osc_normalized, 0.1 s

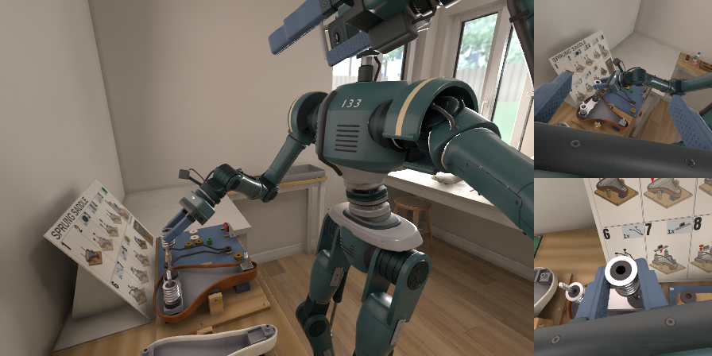R 560 -65 177, 81 18 -56, 19 -98 -4, 30. L 349 245 549, 37 -87 -32, -92 -38 -2, 110. Base. Camera 538 553 480, -36 -89 -28, -92 38 -2

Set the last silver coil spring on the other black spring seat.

[0.004, 0.000, -0.019, 0.005, -0.001, 0.000, 0.63, 0.000, 0.000, 0.000, 0.000, 0.000, 0.000, -1.00, 0.000, 0.000, 0.000]
